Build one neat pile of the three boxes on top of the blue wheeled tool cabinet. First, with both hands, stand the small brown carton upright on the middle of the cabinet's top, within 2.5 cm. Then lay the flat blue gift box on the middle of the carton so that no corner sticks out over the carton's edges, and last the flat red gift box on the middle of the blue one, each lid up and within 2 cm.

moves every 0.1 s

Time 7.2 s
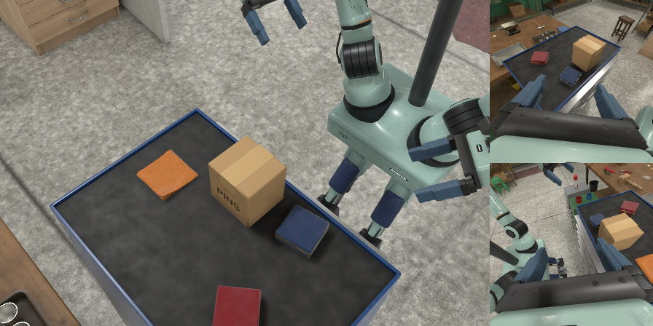C553 R522666466547555431418499443094e555653544 L578677377414551504513514598094e678653430

hold
R500496500e504493495 L500496500e495493504
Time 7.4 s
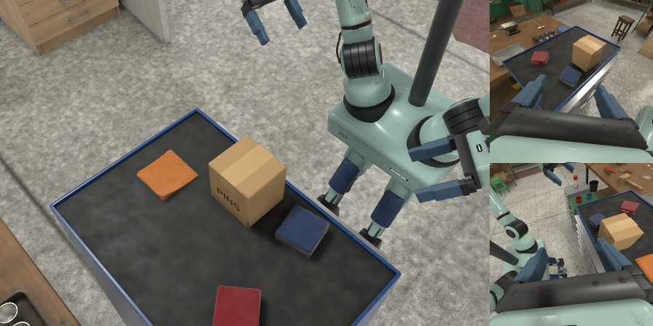C553 R522666466547554431418499443094e556653544 L578677377414551504513514598094e678653430

R499489499e509482488 L499489499e488482510
R499481499e511471483 L499481499e482471514
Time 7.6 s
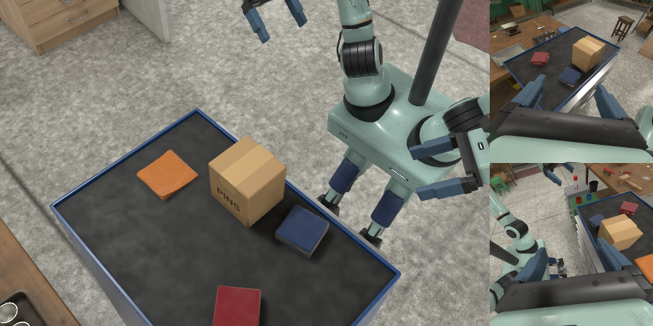C553 R522663466547555431418499443094e557651543 L578675377414551504513514598094e677651432

R498479498500500500500e511467483 L498479498e481467515
R499485499e510472486 L499485499e483472514
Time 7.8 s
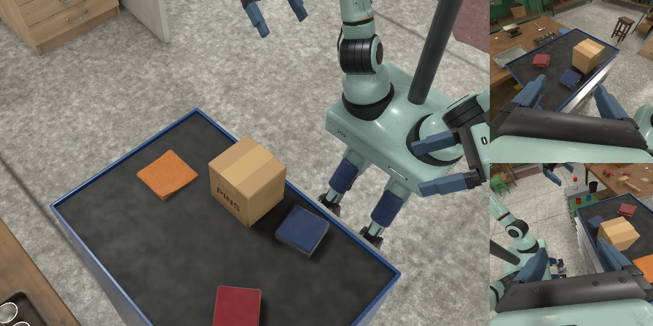C553 R521660465547554430418498443094e558646540 L578671377414551504512514598094e674646434

Re508482489 L500494500e487482511
hold
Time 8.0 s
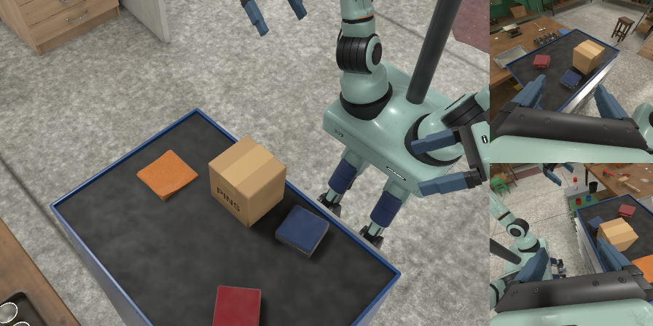C553 R521659465547555431418499443094e560642538 L577670376414551504512514598094e671642436

hold
R502499502 L502499502
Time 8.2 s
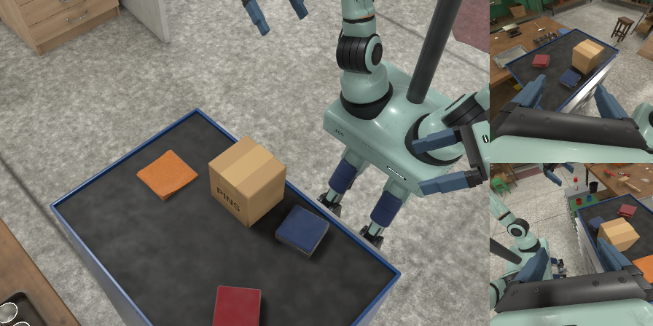C553 R522659466547554431418499443094e561641537 L578670377414551504513514598094e671641437

hold
hold
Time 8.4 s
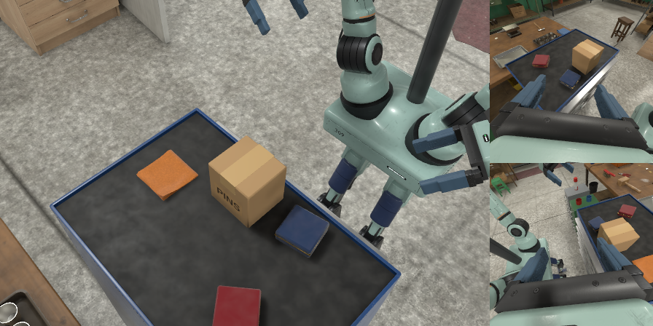C553 R522659466547554431418499443094e561642537 L578670377414551504513514598094e671641437

R495511494501506498500 L494505504501496501500
R492521490501512496500 L489511510503492502500
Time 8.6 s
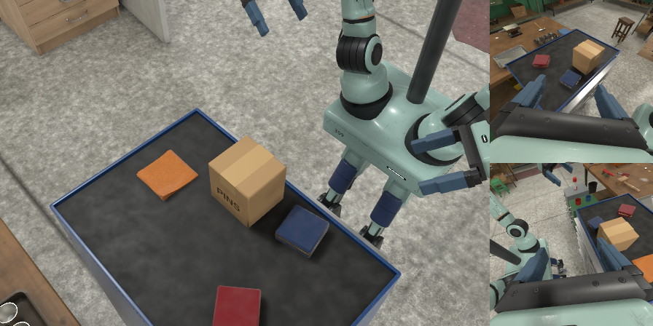C553 R521660465546554430416500445094e561641538 L577671377414551503511513599094e671641437

R487532485501519494500 L482518516505488503500
R484537483501522493500 L476523519507485503500
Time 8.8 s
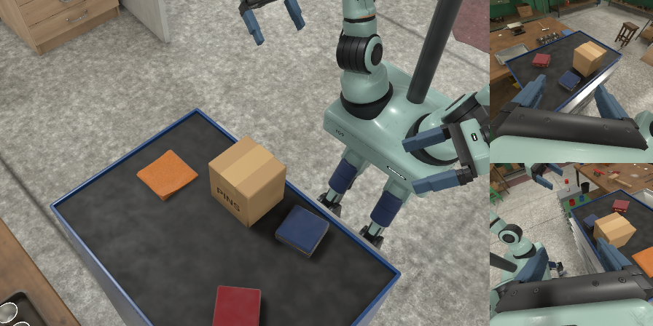C553 R519666462540553425411503455094e562642539 L574674380413549498504510599094e672642439

R483539482501523492500 L472527521508483503500
R483540482501524492500 L470529523509483502480
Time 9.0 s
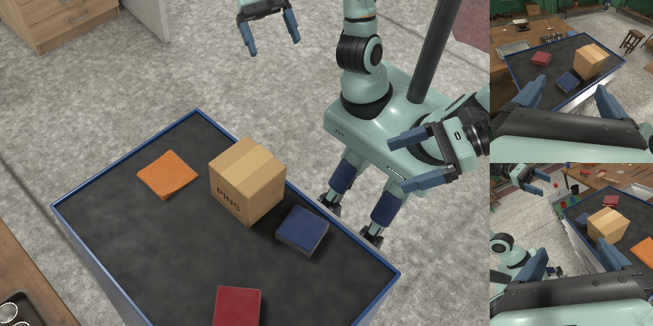C553 R516672459533552421406508466094e564642539 L569678384413548492494506600094e673642441

R483540482501524493500 L469531524509483501500
R482541482501524493500 L468533525510483501460
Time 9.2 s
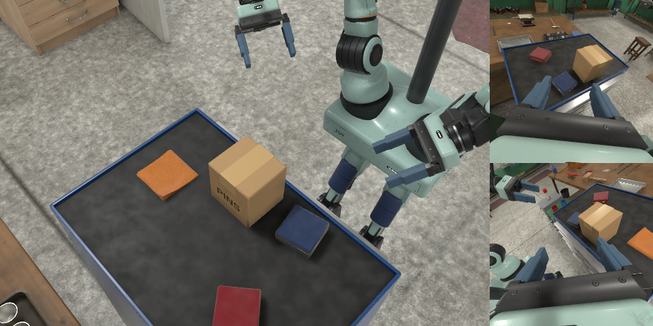C553 R514677457526551418403511476094e565642540 L566682386413548488487502599074e672641442

R482540483501524493500 L466535526511484500476
R482540483501524493466 L465536526511485499474
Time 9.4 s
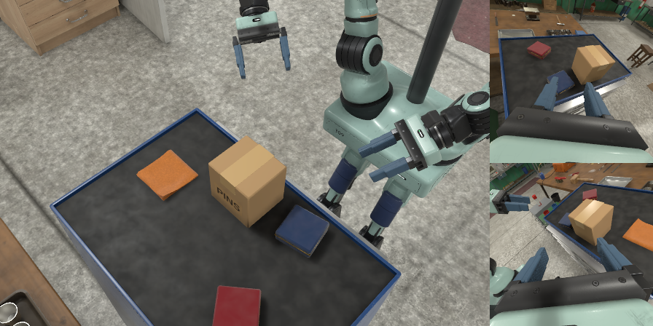C553 R511685453515551415402516493094e566641540 L559689392415549481475494597035e670641442

R483538484502524493500 L465536526511487498500
R483538484503524493460 L464536525511488498474
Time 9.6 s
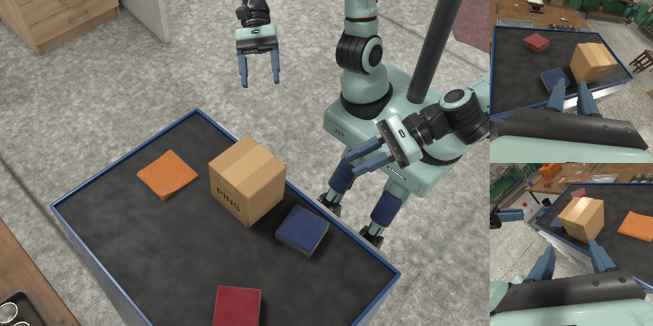C553 R508692450505551414402520506054e566641539 L553695396417551478468489594011e666639440

R483537485503524493460 L463536522511489498500
R482538483503524493460 L461536517510490498500
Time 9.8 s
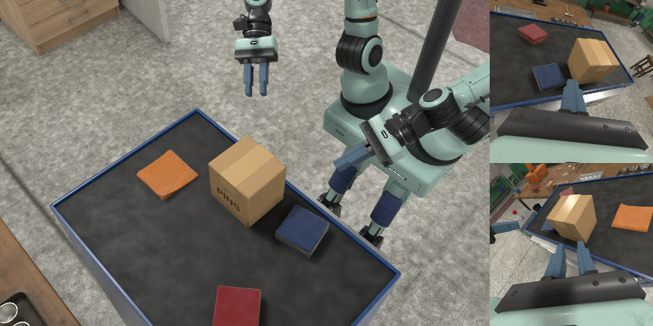C553 R505698448496553415405524519014e565641538 L547701399419553476462483591000e660638437

R479539477503522494475 L461534508508493499500
R475540471503518495500 L462530499506495499500
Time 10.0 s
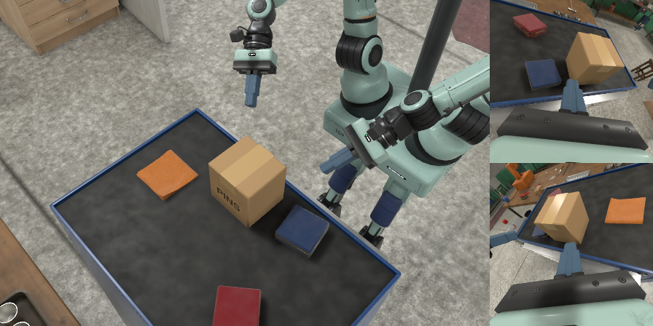C553 R502704444487554417409527532000e563641536 L540707401420555475458479588000e652637431

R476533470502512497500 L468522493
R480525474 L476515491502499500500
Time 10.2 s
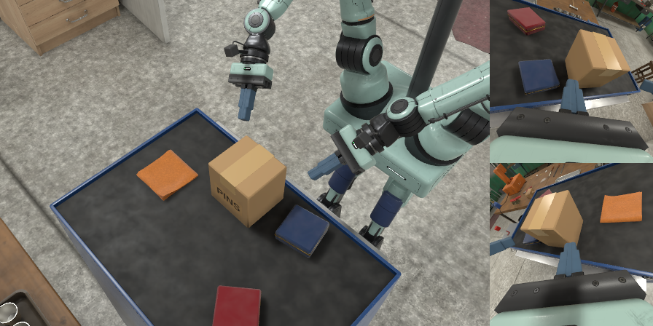C553 R498710439483556419412528538000e558640531 L535711399421556475457478587000e646639422

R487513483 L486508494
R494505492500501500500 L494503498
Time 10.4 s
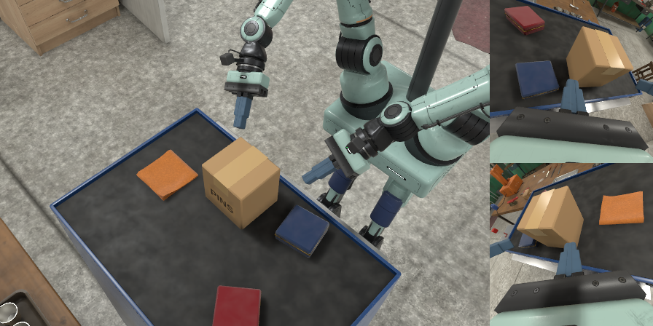C553 R496712436482556419412528539000e554641528 L533712398421556475457477587000e644641417

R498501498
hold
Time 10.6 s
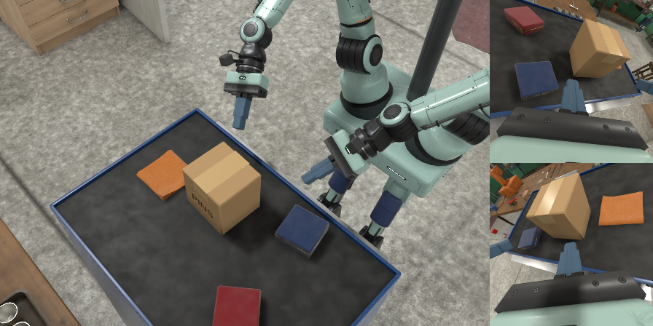C553 R495712436482556419413528539000e553641527 L532712398421556475457477587000e643641416

hold
R491500497500501501500 L490499496
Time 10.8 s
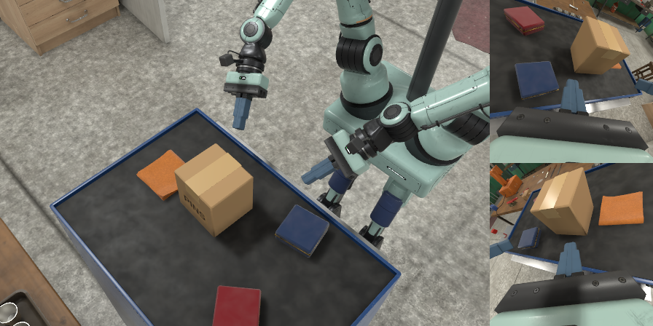C553 R495712436482556419413528539000e553641527 L532712398421556475457477587000e643641416

R481500494500503501500 L479499492500501500500
R469500491501505502500 L466500488500502500500
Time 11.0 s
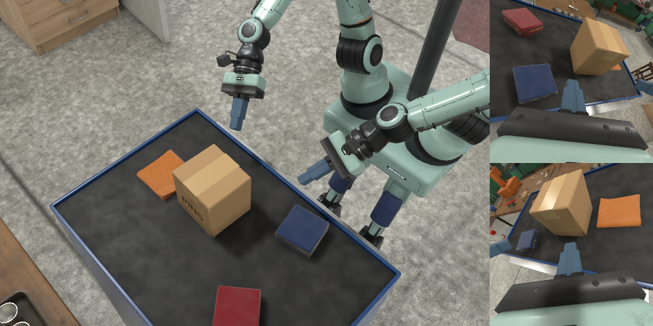C553 R492712435480556419413528541000e552641526 L529712397421556476457477587000e642642414

R464500489501505502500 L460501485500503500500
R468499490501505502500 L465501487500503500500e475517473
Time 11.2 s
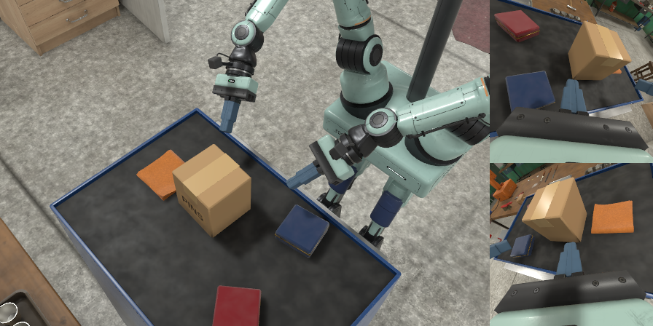C553 R488712433478556420414527543000e550641523 L524712395420556477458477588000e637645409

R477499493 L474500491
R487499497 L486500495
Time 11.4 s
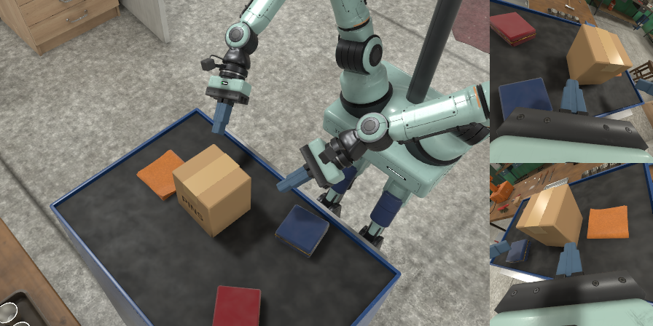C553 R483712432476556421415526545000e547642520 L519712393420556478460477589000e633647405

L494499498
hold
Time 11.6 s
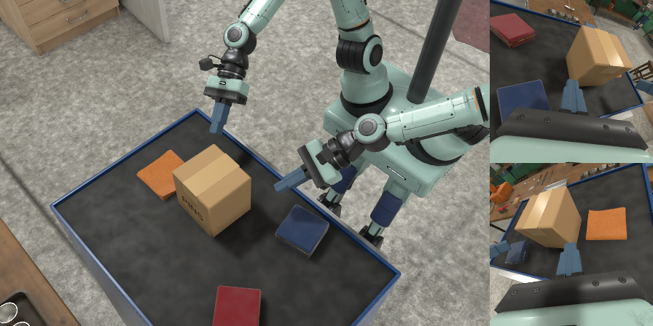C553 R482712432475556421415526546000e547642519 L517712392420556478460477589000e632648404

hold
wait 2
R493502492 L491501494
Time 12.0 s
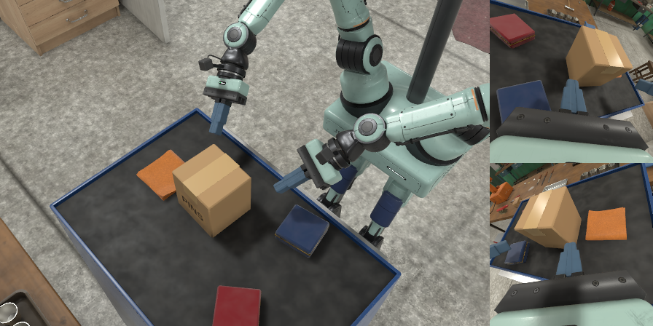C553 R481712432475556421415526546000e547642519 L517712392420556478460477589000e632648404

R484503483 L480503488
R473506470 L466505479
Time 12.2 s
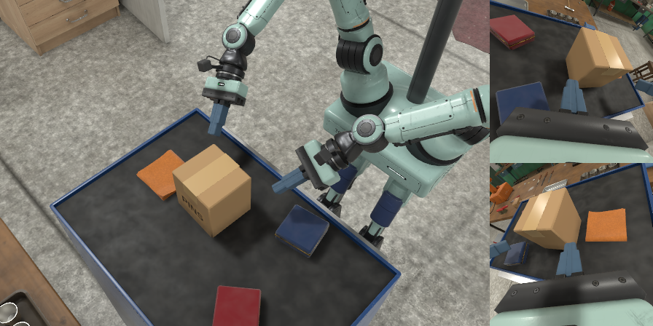C553 R480712430475556421415526546000e545643517 L515712391420556478460477589000e630649403

R467507463 L457508474
R466508460 L453508474
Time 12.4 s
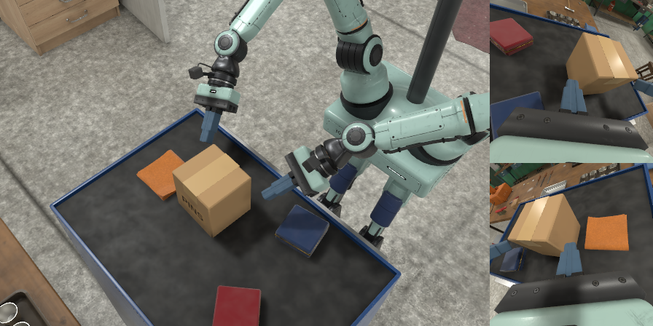C553 R475713424475556421415526545000e541644512 L509713387420556478460477589000e625653399

R470507461 L455508478
R483505466 L463505489
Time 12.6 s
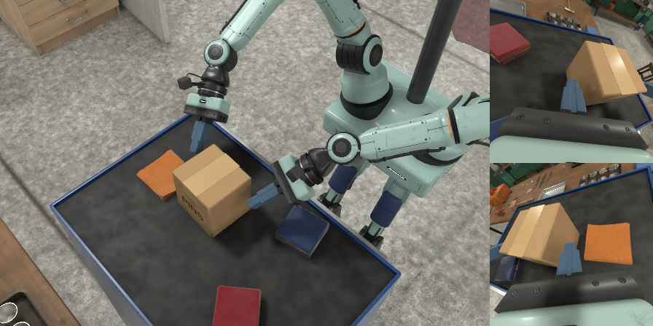C553 R469715418475557421415526545000e536647505 L501715383420556478460477589000e619657396

R496503472 L471503500
R506501479 L480501509
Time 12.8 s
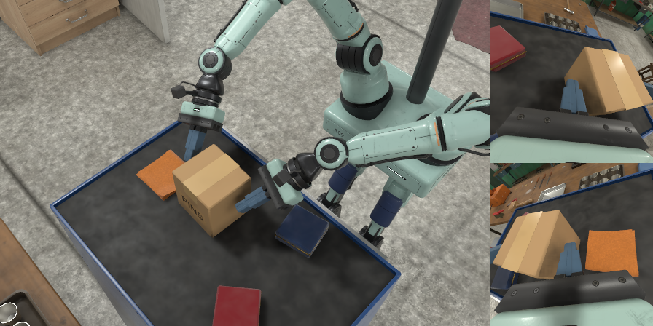C553 R468716412475557421415526545000e534649501 L495716382420556478460477589000e614660395

R509500485 L486500511
R507500491 L492500508
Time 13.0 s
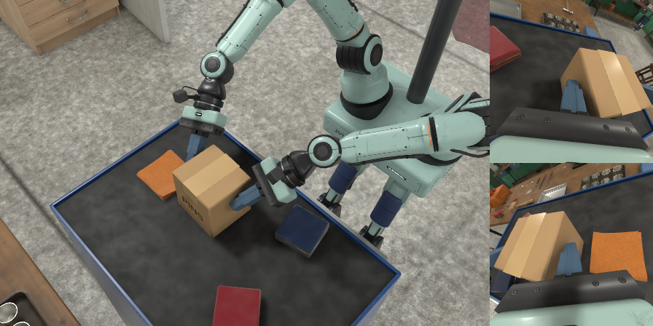C553 R469716410474556422415525546000e534649500 L493716383420556478459477589000e612661395

R507499493 L494499507
R506495493 L495494506
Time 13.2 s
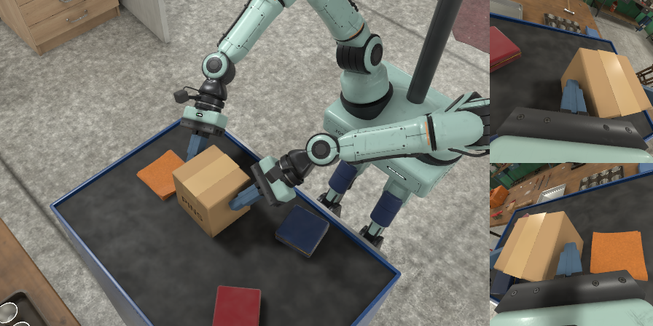C553 R469716410473557422415525547000e535649500 L493716383421556477458478588000e611661395

R506489493 L496488505
R506477489 L497476502
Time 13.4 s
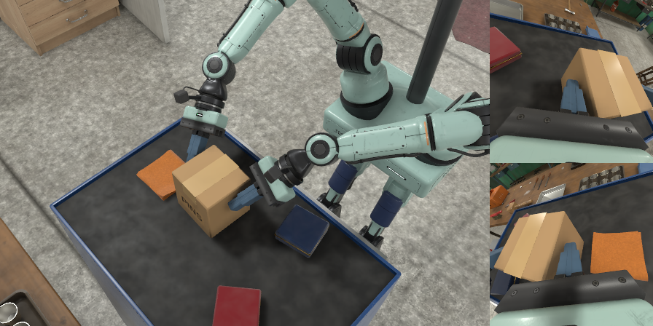C553 R469715410473557422415525547000e535649500 L492715383421557476458478588000e611661396

R507468485 L498467497
R509467474 L499466486
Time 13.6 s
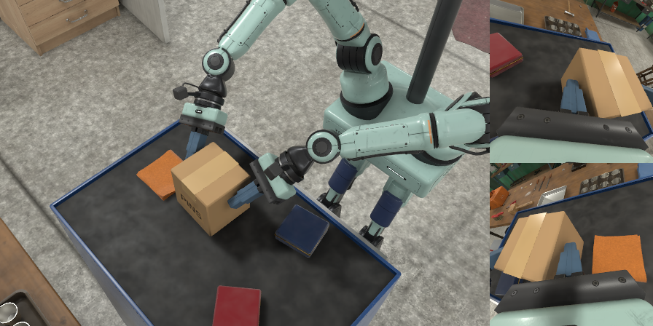C553 R469711409473557422415525547000e536648500 L493711382421557476458478588000e612660396

R509472463 L500471475
R510484453 L500483465
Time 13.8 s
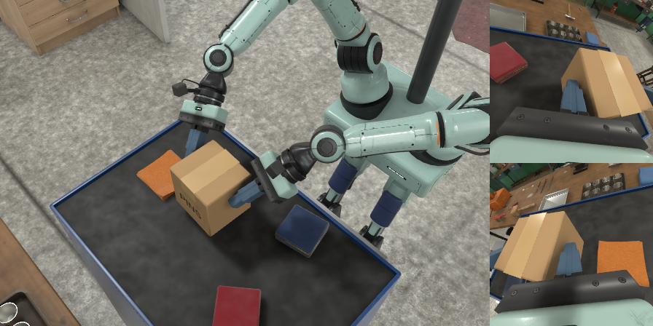C553 R469706406473557422415525547000e538648497 L493707379421556476458478588000e613661395

R510495448 L501494460
R511511452 L501510464
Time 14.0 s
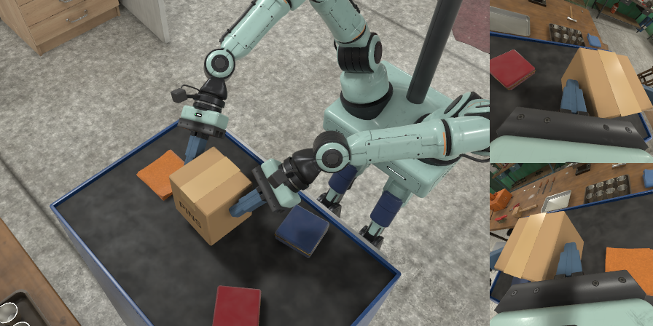C553 R470704397473557422415525547000e538649492 L494704371421557476458478588000e614663392

R510523461 L500521473
R509528473 L499527485
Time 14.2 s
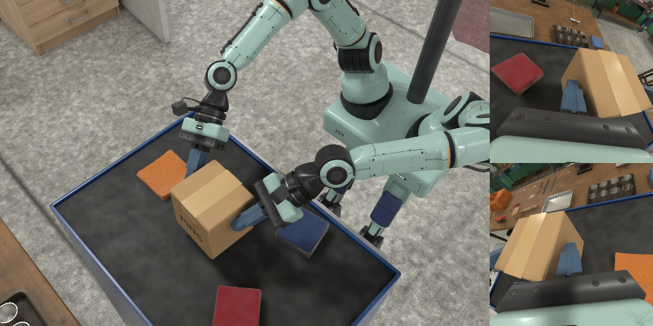C553 R471707391473557422415525547000e537651487 L495707364421557477458478588000e615666389

R507526482 L497525494
R507520489 L497519500
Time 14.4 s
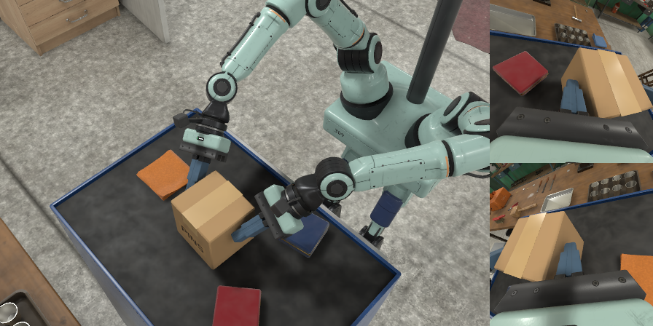C553 R471712388473557422415525547000e535653485 L495712362421557477458478588000e614668388

R507515492 L497514504
R507509494
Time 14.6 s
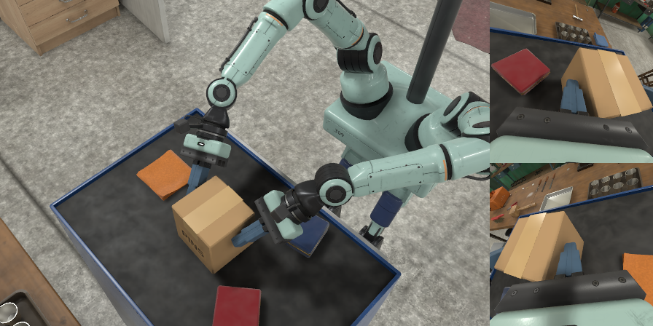C553 R471715387473557422415525547000e534654485 L495715361421557477458478588000e614669387

hold
hold
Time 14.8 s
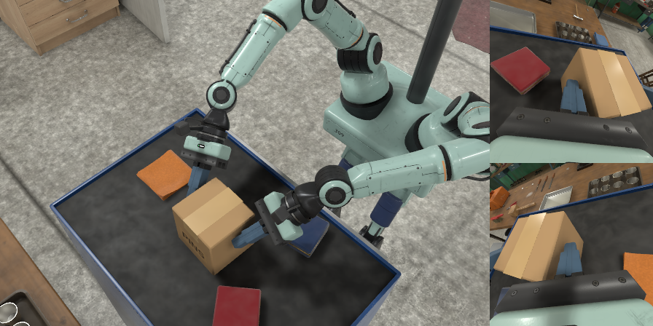C553 R471716387473557422415525547000e533654485 L495716361421556477458478588000e614669387

hold
R502500501 L501499501
R498498507 L507498497
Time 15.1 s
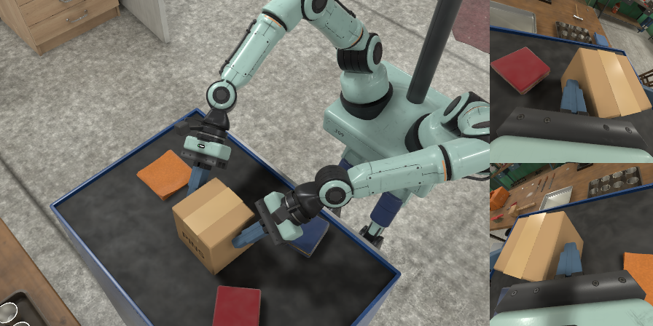C553 R471716387473556422415525547000e533654485 L495716361421556477458478588000e614669387

R498490517 L517490497
R500480528 L527480498
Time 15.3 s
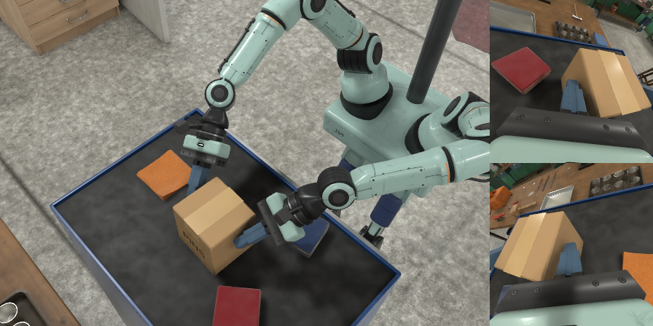C553 R471715389475556421415525546000e533654486 L496715360420556478460477589000e616669387

R506468539 L538469502500500500500
R512461547500500501500 L545463508500499499525
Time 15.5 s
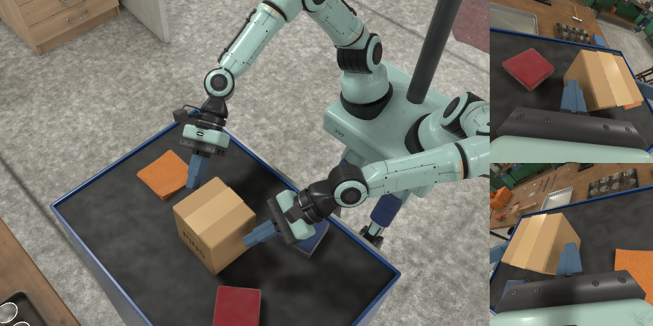C553 R471711394475556421415525546000e535651491 L502711360420556478460477589000e622665387

R519461551499500502500 L549464515500494497500
R525466553499501504500 L549471523499489495540
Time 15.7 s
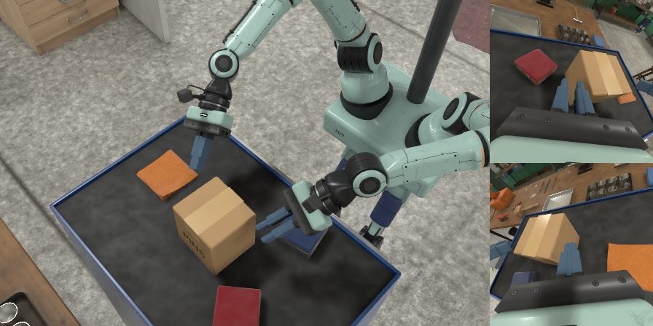C553 R473705400474556421415525546000e539646499 L508706361420556477459477588016e629659391

R534474552499502507500 L543482528499484492534
R540480551499503509500 L538491530499481491540
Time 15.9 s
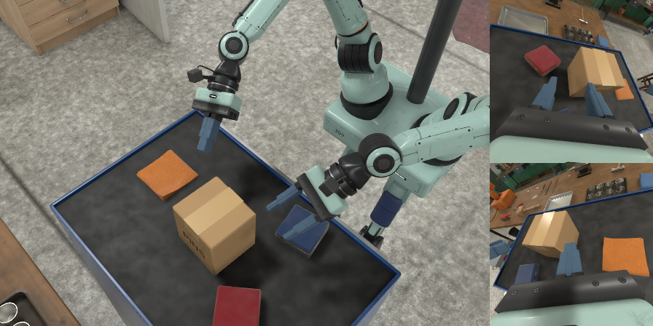C553 R478699411472554421414523546000e544643509 L517701367425559470451480585059e634652399

R546485549499504510500 L533500529498479490535
R548487547499504510500 L530507527498478490500
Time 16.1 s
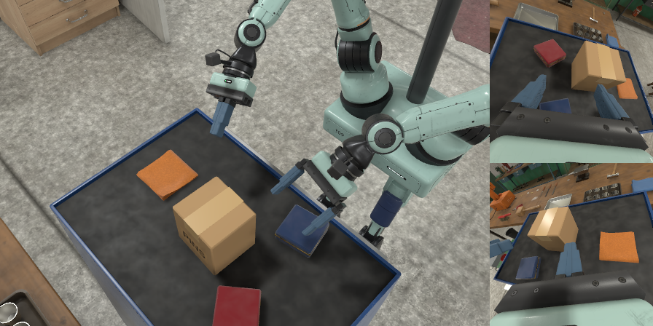C553 R485696420467552421414518548000e550641520 L523700372432563462440483579094e635647405

R548489544501504509500 L526517524497479490500
R547491542503504508540 L523526520497481490500
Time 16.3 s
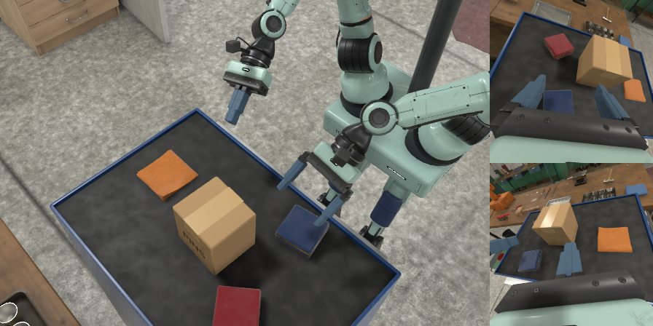C553 R493694427462549422414514550000e556641531 L528702376441566453430488571094e635645408

R549493538506505506540 L518537515496484490500
R553496536509506504540 L514547508496486490500
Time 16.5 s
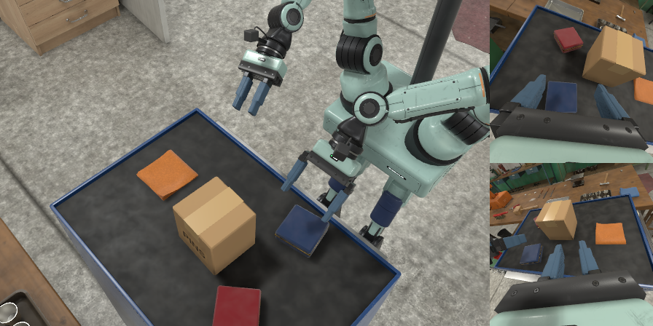C553 R501692434458549424415509552040e567640536 L531707379449568446423493564094e632645408

R550499530511507503540 L507547502497489492500e471516482
R544502524511506501539e581501488 L501538497
